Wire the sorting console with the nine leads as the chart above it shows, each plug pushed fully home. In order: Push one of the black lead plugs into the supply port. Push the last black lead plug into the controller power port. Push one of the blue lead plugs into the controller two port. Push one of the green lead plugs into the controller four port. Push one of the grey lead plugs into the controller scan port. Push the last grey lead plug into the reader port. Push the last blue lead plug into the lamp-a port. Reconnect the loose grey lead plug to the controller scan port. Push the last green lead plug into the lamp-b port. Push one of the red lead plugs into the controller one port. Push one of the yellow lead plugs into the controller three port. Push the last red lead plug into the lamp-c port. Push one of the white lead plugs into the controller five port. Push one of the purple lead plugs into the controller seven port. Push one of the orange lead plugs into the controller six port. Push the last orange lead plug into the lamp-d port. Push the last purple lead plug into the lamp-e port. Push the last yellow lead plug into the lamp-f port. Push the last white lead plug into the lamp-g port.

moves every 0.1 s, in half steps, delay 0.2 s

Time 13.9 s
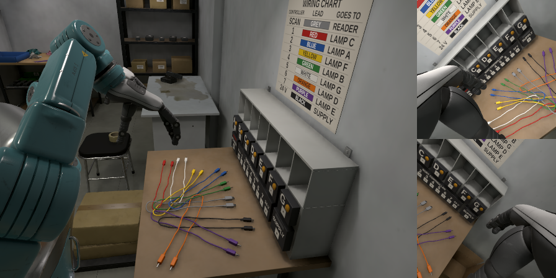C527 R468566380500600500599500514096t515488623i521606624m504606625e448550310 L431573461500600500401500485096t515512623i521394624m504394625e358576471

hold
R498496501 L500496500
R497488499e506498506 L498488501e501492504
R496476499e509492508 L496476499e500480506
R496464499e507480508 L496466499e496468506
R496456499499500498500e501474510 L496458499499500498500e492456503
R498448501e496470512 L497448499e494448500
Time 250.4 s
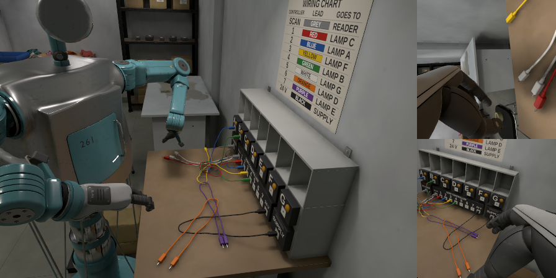C527 R454599359494585552597492524096t515488623i521606624m504606625e366564303 L455644529440574530455500410014t516474624i515432626m506457574e466567550

L508534499
L454546496
L438550497
L451548499
L475540500e503528491
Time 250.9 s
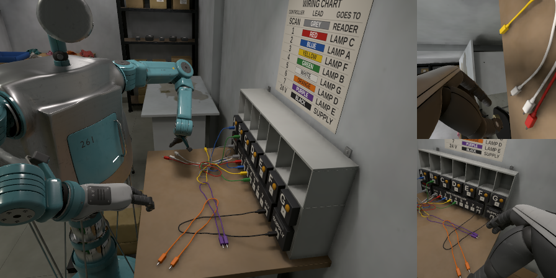C527 R454599359494585552597492524096t515488623i521606624m504606625e366564303 L462650530440574529456500410014t516474624i515432626m506457574e470569547

L491532499e500524494
L499518498
hold
hold
hold
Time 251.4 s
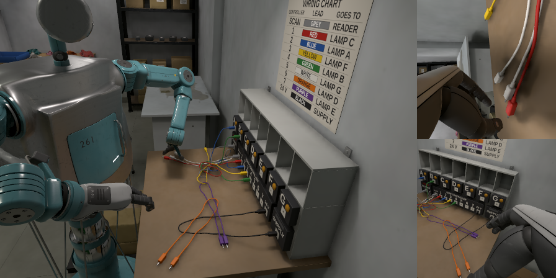C527 R454599359494585552597492524096t515488623i521606624m504606625e366564303 L454661529440574530456500410014t516474624i515432626m506457574e472576544

L505514490500498500500
L510526480498496501500
L509530482
L505526490
L497516492
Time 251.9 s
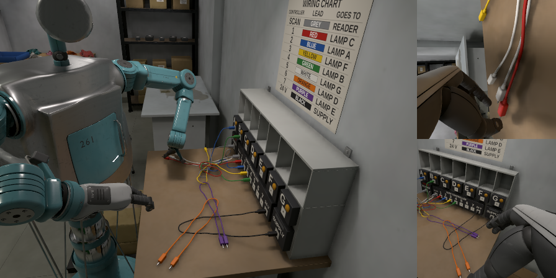C527 R454599359494585552597492524096t515488623i521606624m504606625e366564303 L455665526439575528458500409014t516474624i515432626m506457574e474577542

L494508489500500500500
L493506485
L494504487
L493502485i501501499
L491500486
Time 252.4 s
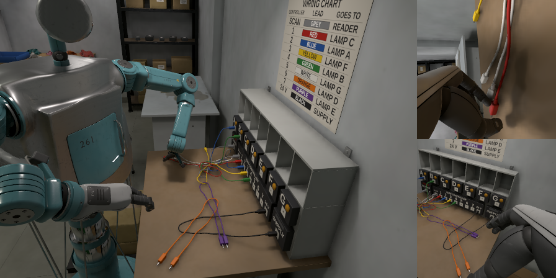C527 R454599359494585552597492524096t515488623i521606624m504606625e366564303 L455667524439574528458500409015t516474624i514431626m506457574e476581538

L494492496i501503499
L496484506
L494486515
L494494519
L496500514
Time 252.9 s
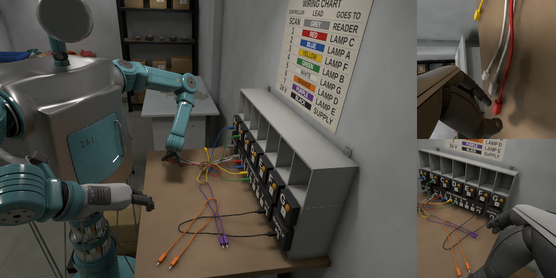C527 R454599359494585552597492524096t515488623i521606624m504606625e366564303 L453665523439574528458500409014t516474624i516433625m506456574e476581538

Li500500501
hold
hold
hold
L501512502
L501522502500498500500
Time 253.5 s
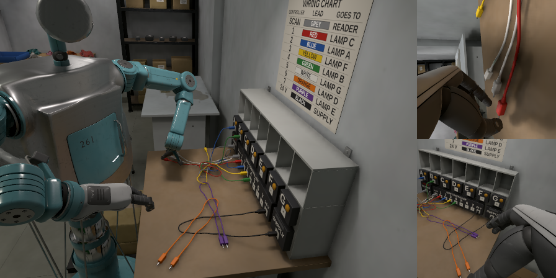C527 R454599359494585552597492524096t515488623i521606624m504606625e366564303 L452665525439574528458500409014t516474624i516433626m506456574e474579540

L501524502
L501518502
L501510502
Li500499499
hold
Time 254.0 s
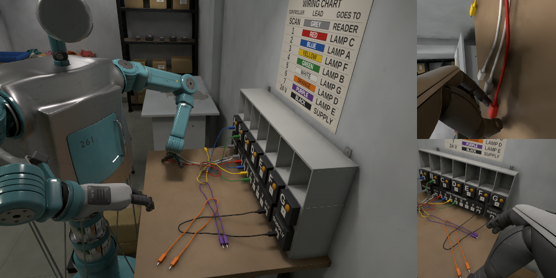C527 R454599359494585552597492524096t515488623i521606624m504606625e366564303 L452669525439574528459500409014t516474624i515434626m506456574e475582539

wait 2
Lt500496500i500501501
L501500502
Lt500496500i500502500
L500500500t499496500i500504500
Li500504500
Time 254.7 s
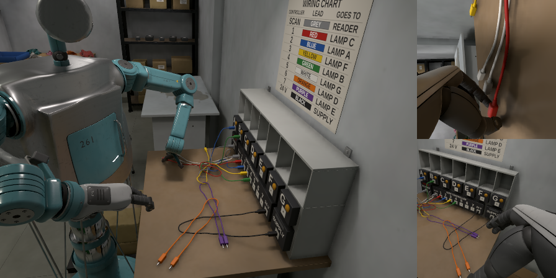C527 R454599359494585552597492524096t515488623i521606624m504606625e366564303 L452670526439574528459500409010t516471624i515436625m506456574e475582539

Lt500496500i500504500
Lt500496500i500505500
Lt500496500i500505500
Lt500500499i500501500
Lt501495498i501505498m500500499
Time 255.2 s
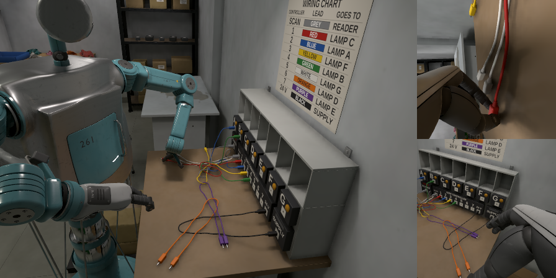C527 R454599359494585552597492524096t515488623i521606624m504606625e366564303 L452670526439574528459500409003t515466624i516440626m506456574e475582539

L500500500t501490497i502510496m500500497
Lt501487496i502512495
Lm500500497
Lm500500497
Lm500500497
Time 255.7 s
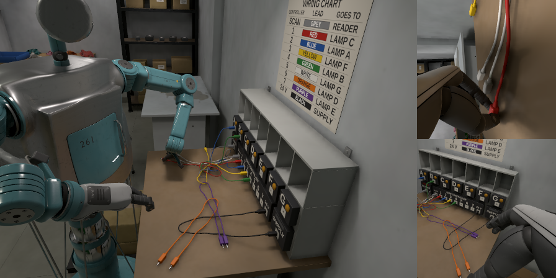C527 R454599359494585552597492524096t515488623i521606624m504606625e366564303 L452670526439574528459500409001t515465624i516443625m506456572e475582539

Lm500500497
hold
Lm500500497
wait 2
L500476500t502486496i502513496m500500497e501484504
L505452496500502500500t502485495i502514495
L525434487500512500500t502484495
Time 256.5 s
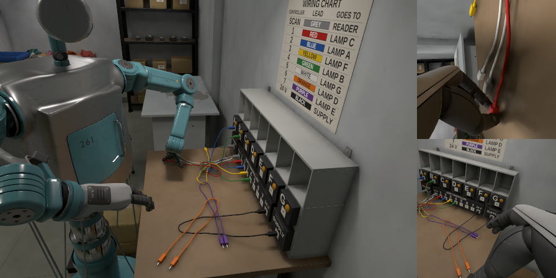C527 R454599359494585552597492524096t515488623i521606624m504606625e366564303 L452670526439574528459500409001t515465624i516442625m506456566e475582539

L550428473500524500500i503515494m500499498
L575430460502534499500t502485495
L590436453503542501500
L599440448501548502500e539470460
L599444448500550500500e542460454
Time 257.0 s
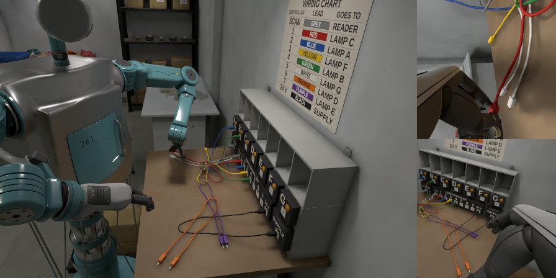C527 R454599359494585552597492524096t515488623i521606624m504606625e366564303 L465652520446575539442500418001t515464624i517442625m506455563e476574540

L599448450502554499500e537456458
L599450450502556499500e527458468
L600454452500560500500e518458477
L597460457500562500500e509460489
L592466465500564500500e498464501
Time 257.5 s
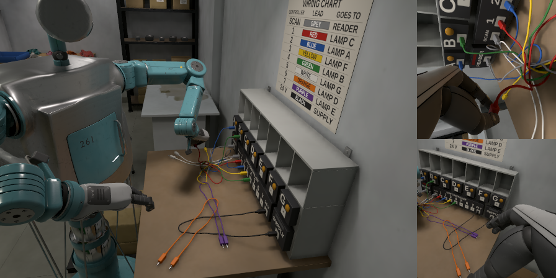C527 R454599359494585552597492524096t515488623i521606624m504606625e366564303 L489639509466574558413500450001t515464624i517442625m506455562e486564530

L585472470500564500500
L576480475500564500500e477490537
L571486479497564499500e461516555
L560490484497564499500t504485494e450526565
L551492487497564499500e441524570
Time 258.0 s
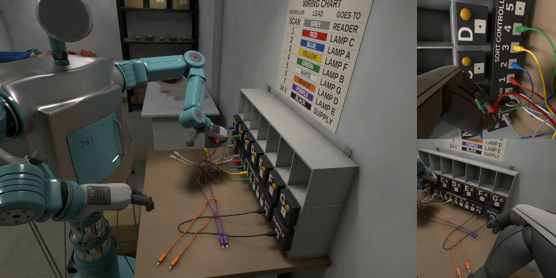C527 R454599359494585552597492524096t515488623i521606624m504606625e366563303 L516630499506574567401499510001t515464624i517442625m506455562e485556532

L539492491498564501500e436514568
L528494495500564500500e431510565
L515494495497564499500e425510561
L506496498497564499500
L496494499498564501500
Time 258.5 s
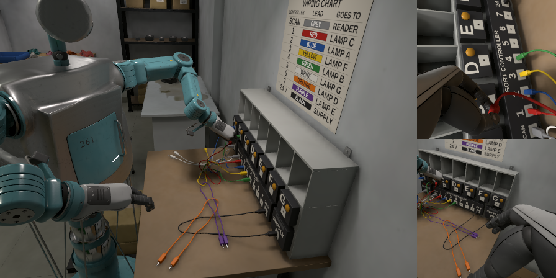C527 R454599359494585552597492524096t515488623i521606624m504606625e366564303 L529628496542574553422499563001t516465623i517443625m506455562e470561548

L488496502499564503500
L484500503499560503500
L489506504498556501500
L506518504497542499500
L527526504497528499500
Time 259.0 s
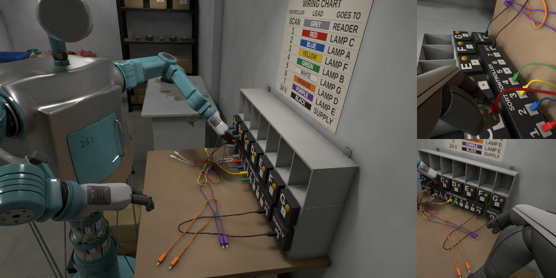C527 R454599359494585552597492524096t515488623i521606624m504606625e366564303 L528627495562574526463498593001t516465623i517442625m506455562e451563559

L533528504
L527524504
L514514504
hold
hold
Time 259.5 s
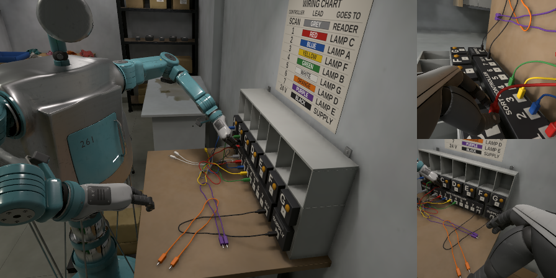C527 R454599359494585552597492524096t515488623i521606624m504606625e366564303 L534633495566574511485500599001t516465623i517442625m506455562e453563559

hold
L507502502500504500500
L515500501
L518500503500504500500
L513500502
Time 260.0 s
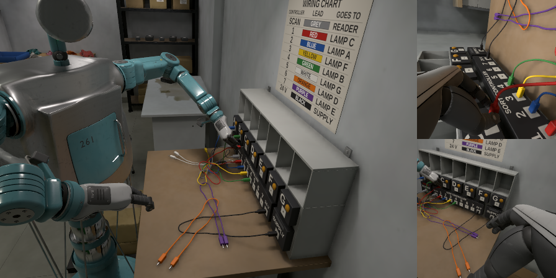C527 R454599359494585552597492524096t515488623i521606624m504606625e366564303 L535633496566574510486499599001t516465623i517442625m506455562e454563558

L511500503
L509500501
L506500500
hold
hold
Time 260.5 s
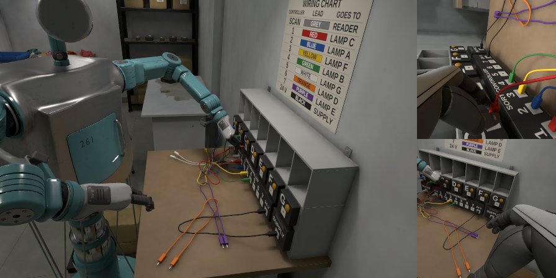C527 R454599359494585552597492524096t515488623i521606624m504606625e366564303 L538633496566574509487499599001t516465623i517442625m506455562e456563557

hold
hold
hold
hold
hold
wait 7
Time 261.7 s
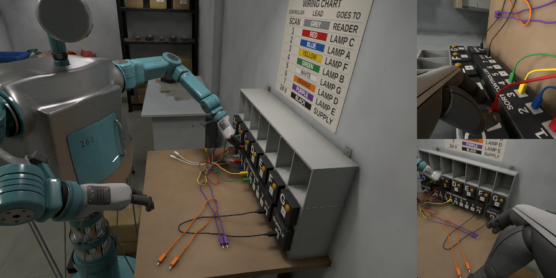C527 R454599359494585552597492524096t515488623i521606624m504606625e366564303 L538633496566574509487499599001t517465623i517442625m506455562e456563557

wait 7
L505498503t502481493i502518492m500500501
L508498504t504471487i505528485
L512498504500502500500t504468485i506531483
L516500505
L521500508t503468484
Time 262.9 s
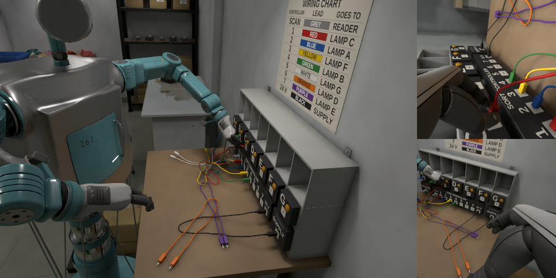C527 R454599359494585552597492524096t515488623i521606624m504606625e366564303 L538633496566574509487500599001t517464623i516443625m506455563e457563557

L522498509
L524498509
L526500508
hold
L517500507
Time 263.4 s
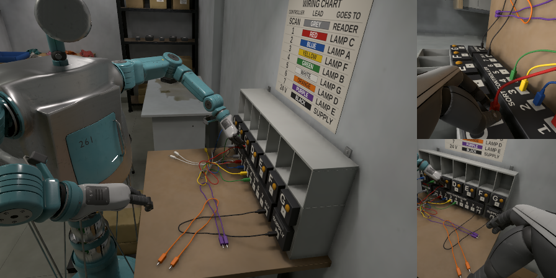C527 R454599359494585552597492524096t515488623i521606624m504606625e366564303 L541632497566575508489500599000t519463623i516443625m506455563e458563556

hold
hold
L508500504t499476490i504524489
L502500499t499491497i501509497
L502500499t500501500i500499500
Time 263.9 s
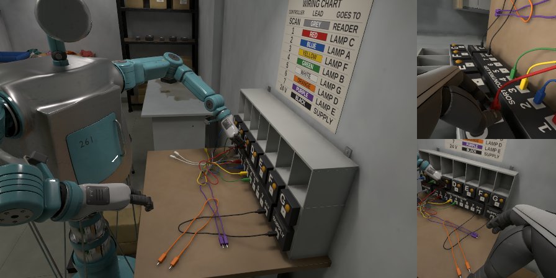C527 R454599359494585552597492524096t515488623i521606624m504606625e366564303 L541633497566575508489500599000t520463623i516443625m506455563e459562556

L498498501t500501500
L485482499t500501500i500498500
L466468494500498500500t500501500i500498500
L462466494501488502500t499506500i499494500m500501502
L467474496501476502500t497507500m500500502
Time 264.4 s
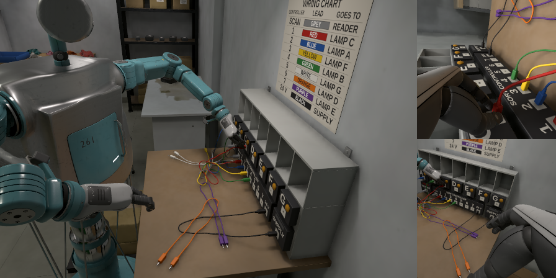C527 R454599359494585552597493524096t515488623i521606624m504606625e366564303 L539630496566574508488499599004t520466624i516440625m506455563e457562557

L474478498498468501500t496506500i499495500m500502505
L483488499498454501500m500503505
L492498503499442503500m500502505
L496500501498436501500m500501504
L495500504498434501500
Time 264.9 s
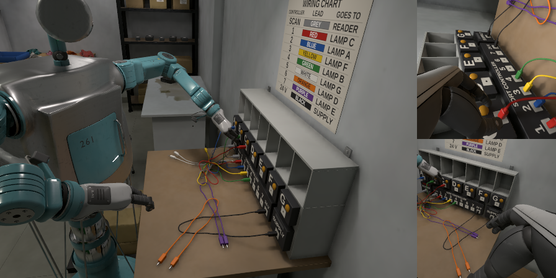C527 R454599359494585552597492524096t515488623i521606624m504606625e366564303 L531625497560575527460499592012t516473624i515433625m507458569e451562559

L490502508498432501500m500500502
L484502509498432501500t499501500m500499502e566494457
L477504512498432501500e565490453
L471504514498432501500e558496453
L460508520499432503500m500499501e549504456
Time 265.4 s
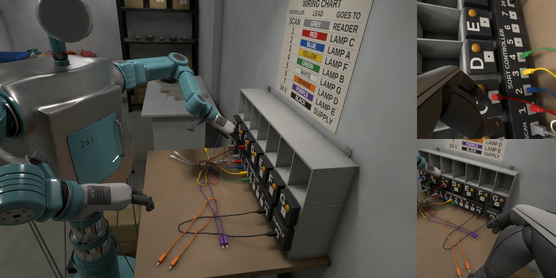C527 R454599359494585552597492524096t515488623i521606624m504606625e366564303 L528625499535577554415501553013t516474624i515433625m507458573e465562552

L451512523499432503500e543504458
L440518528499432503500
L431524533499432503500
L420536539499432503500
L410546545499434503500
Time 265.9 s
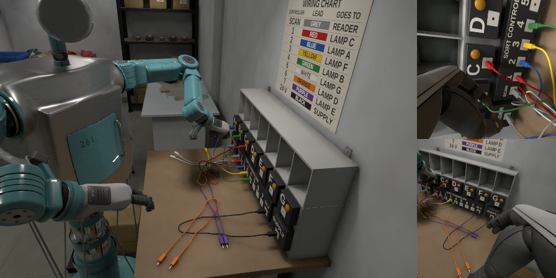C527 R454600359494585552597492524096t515488623i521606624m504606625e366564303 L516627504502578562400502501014t515474624i515433625m507457574e477562542

L403556551498438501500
L400562554498442501500e484522514
L398564555498448501500
L399562552498452501500
L399556552500456500500
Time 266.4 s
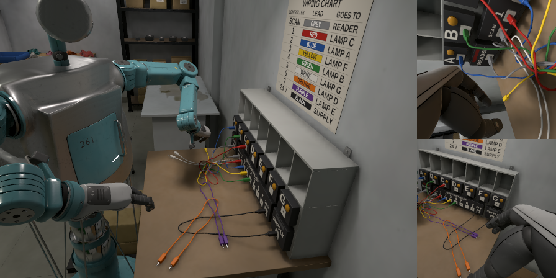C527 R454599359494585552597492524096t515488623i521606624m504606625e366564303 L489641517467580550418501443014t515474624i515433625m507457574e476569542

L403552551500462500500
L420548544498468501500
L437546533498476501500
L464542518500486500500
L487536506500494500500
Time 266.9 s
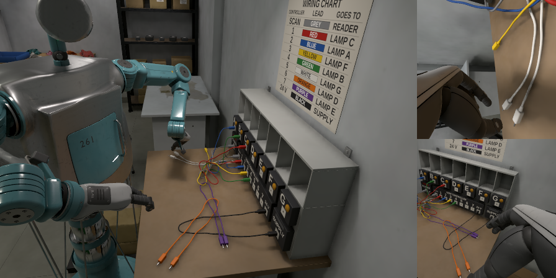C527 R454599359494585552597492524096t515488623i521606624m504606625e366564303 L464656529452580535442501419014t515474624i515433625m507457574e468573548

L498522501
L500508500
hold
hold
L503520501502498506500
L505538503506496511500e525520473
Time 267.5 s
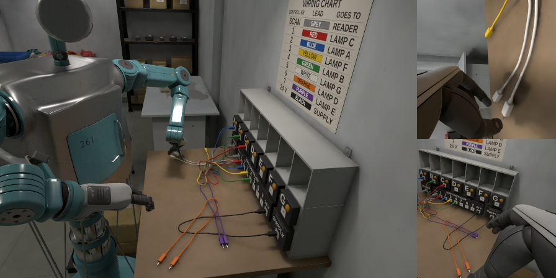C527 R454599359494585552597492524096t515488623i521606624m504606625e366564303 L461662531450580533445501416014t515474624i515433625m507457574e467576548

L505540503506496511500e526520470
L505530503505496509500
L501518502
hold
hold
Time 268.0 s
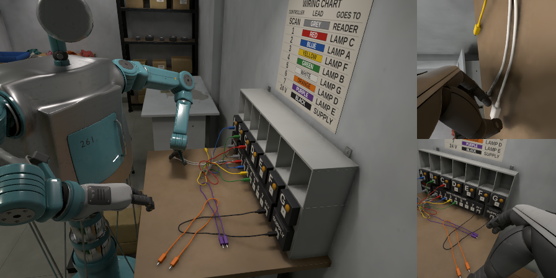C527 R454599359494585552597492524096t515488623i521606624m504606625e366564303 L461669531444575535448500415014t515474624i515433625m507457574e472580542

Lt500498500i500502500
Lt501496500i501505499m500500497
hold
L501500502t501496499i501505499m500500497
Lm500500497
L500500500t500497500i500502500m500500497
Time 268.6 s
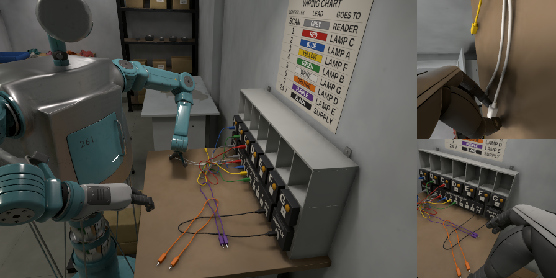C527 R454599359494585552597492524096t515488623i521606624m504606625e366564303 L461670531443575535448500415009t515471624i516437624m507457571e472581542

Li500502500m500500497
Lt500498500i500502500m500500497
Lt500498500i500503500
Lt500497500m500499498
hold
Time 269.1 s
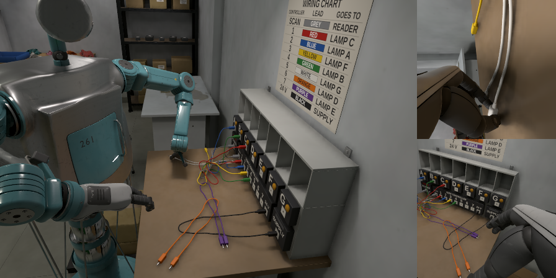C527 R454599359494585552597492524096t515488623i521606624m504606625e366564303 L461670531443575535448500415004t516468623i516440624m507457567e472581542

Lt500497499i500503499
Lt500497499i500504499
Lt500497499
hold
hold
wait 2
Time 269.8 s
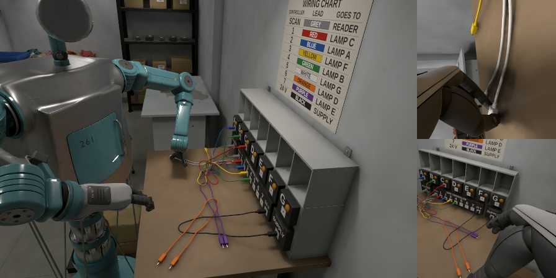C527 R454599359494585552597492524096t515488623i521606624m504606625e366564303 L461670531443575535448500415003t516466623i516441625m507456565e472581542

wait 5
Lt500494498i501506498
Lt500493498m500500499
Li501507498m500499498
hold
hold
L500476500t501494499i501506498
L503452495500502500500
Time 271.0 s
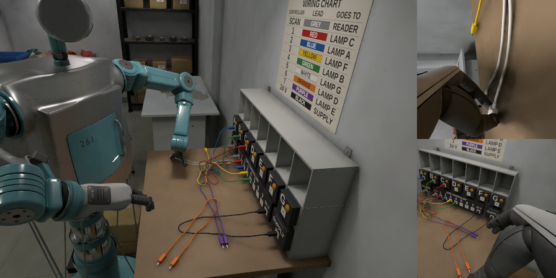C527 R454599359494585552597492524096t515488623i521606624m504606625e366564303 L461670531443575535448500415002t515466623i516442624m507455564e472581542

L518436473500514500500
L535434448501528502500t501492498i501507498
L551438424501540502500t501491497i501509497
L560446408501548502500t501489497i502510497e566488427
L563452399503552501500t501488496i502512496e585470400
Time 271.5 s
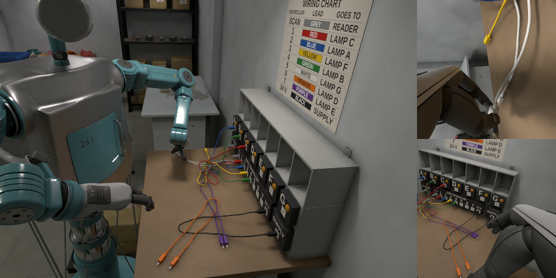C527 R454599360494585552597492524096t515488623i521606624m504606625e366564303 L464660528446575538442500418003t515466624i516442624m507455563e472577543

L565456398503554501500t501490497i502510497m500500499e578460387
L561462398503558501500t501496499i501505499e563462391
L558466396502560499500e547468400
L557472399500560500500i500505498e532472413
L556476403501562502500t500494499i500507498
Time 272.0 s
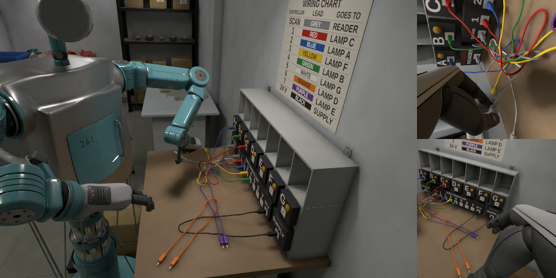C527 R454599359494585552597492524096t515488623i521606624m504606625e366563303 L482645501470574561410500457002t515465624i516442625m507455563e491570519

L553480413500562500500t500493498i501508497
L551484420500564500500t501491497i502509497
L549492427500564500500t501489496i502511496e505466465
L548498436502564499500t502487496i502512496e503466478
L547502444499562498500t502486495i502514495e499478504
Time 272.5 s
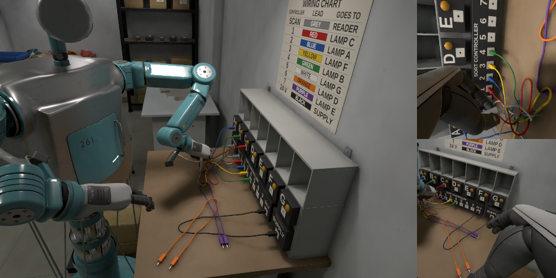C527 R454599359494585552597492524096t515488623i521606624m504606625e366564303 L499639477508573568401499512002t515466624i516442625m507455562e496562502

L544506454497562499500t502484495i502515494e494500540
L540508461498564501500e489514567
L539510466500564500500e483522582
L539512472499564498500e475524589
L537516479497564499500e465528596
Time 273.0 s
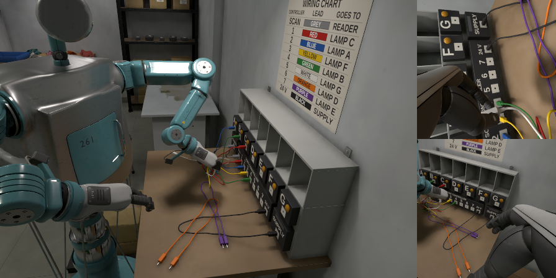C527 R454600359494585552597492524096t515488623i521606624m504606625e366564303 L512640463544572554423499564001t515465624i516443625m507455562e496559505

L537518484497564499500e459526594
L537522485497564499500e456528584
L538524487497564499500e458526571
L539526491497564499500e465526552
L538528494497562499500e477522531
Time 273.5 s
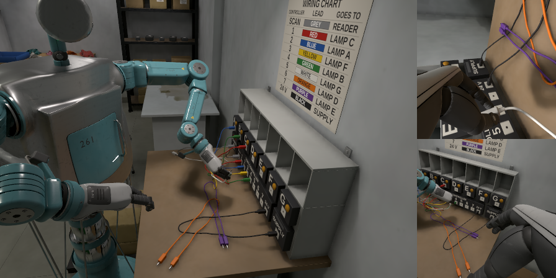C527 R454599359494585552597492524096t515488623i521606624m504606625e366564303 L523644455567571521471499596001t515465624i516443625m507455562e488565527

L538530494497560499500e484528516
L534532495498554501500
L529530499498546501500
L521524499500536500500
L515516499500524500500
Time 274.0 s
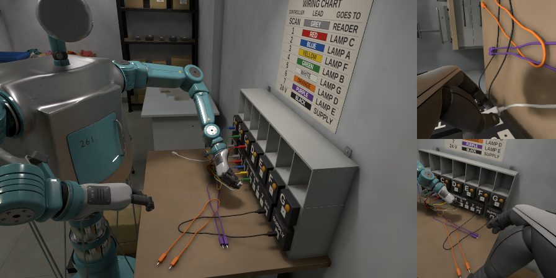C527 R454599359494585552597492524096t515488623i521606624m504606625e366563303 L533651451569570482525500597001t515465624i516443625m507455562e482573534

L509508501498504501500
L506506506499484503500
L506506513499466504500t503487496i502512496
L508506516499456504500t502492498i501507498
L506508519502452506500t502494498i501506498
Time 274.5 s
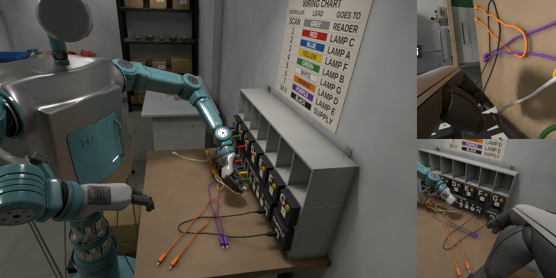C527 R454599359494585552597492524096t515488623i521606624m504606625e366563303 L536655451565570471540500592001t515465624i516443625m507455562e480580533

L506508519502454506500
L508508518501460504500t502493498i501507498
L508506516501466504500t501493498i501506498
L506504511501474504500e512490485
L502502506501484502500
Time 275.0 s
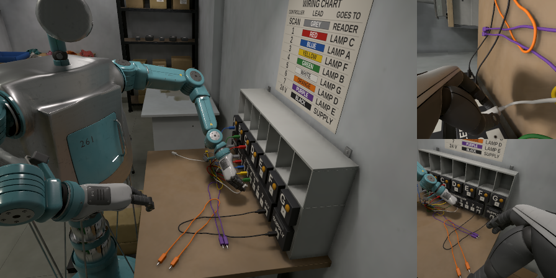C527 R454599359494585552597492524096t515488623i521606624m504606625e366563303 L539658457568573500499501600002t516466624i516442625m507455562e483575531

L501502504500492500500
hold
hold
hold
hold
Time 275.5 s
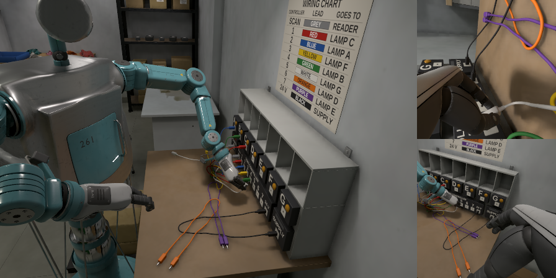C527 R454599359494585552597492524096t515488623i521606624m504606625e366564303 L539658459566574510485501599002t516466624i516442625m507455562e485574529

hold
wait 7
L497496491500516500500
L493494479501534497500
L493492473500546494500
L490492470498550494500t501492498i501508498
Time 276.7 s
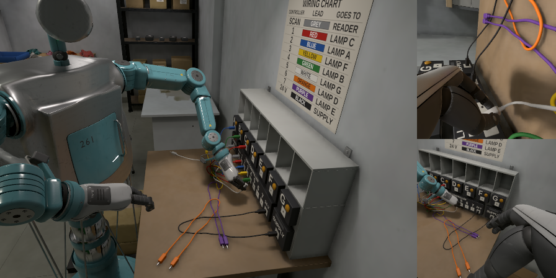C527 R454599359494585552597492524096t515488623i521606624m504606625e366564303 L539658458567574507489500599002t516466624i516442625m507455562e485573529

L491492472498550494500t501490497i501510497
L493492473498548494500t501488496i502512496
L496494480499538496500t501487496i502513495
L497494486499526498500t502485495i503515494
L499498496499506498500t502485495i503515494
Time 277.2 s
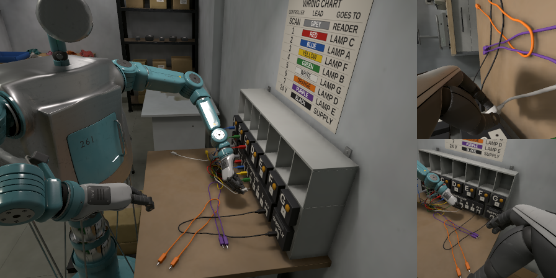C527 R454599359494585552597492524096t515488623i521606624m504606625e366564303 L537656450567571477532500595002t516465624i516442625m507455562e482579531

L503504508501484502500t501490497i502510496
L504506518501466504500t500494498i500506498
L506506523499456504500t500493498i500507498
L507508527499452504500t500494498i500507498
L508508529502454506500i501507498
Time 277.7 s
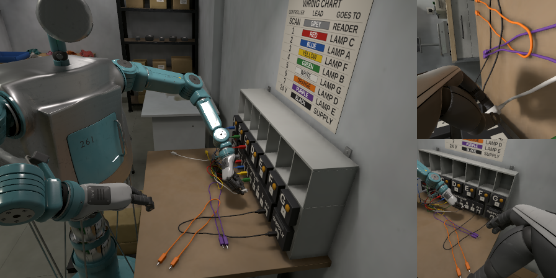C527 R454599359494585552597492524096t515488623i521606624m504606625e366564303 L537656450567571478531500595002t516465624i516442625m507455562e482578531

L508508525502460506500t501492498i502509497
L507506521501466504500t501490497i502511496
L505504515501474502500t500492498i501509497e509490489
L501504510501484502500t500494499i500507498
L501502504501492502500t500494498
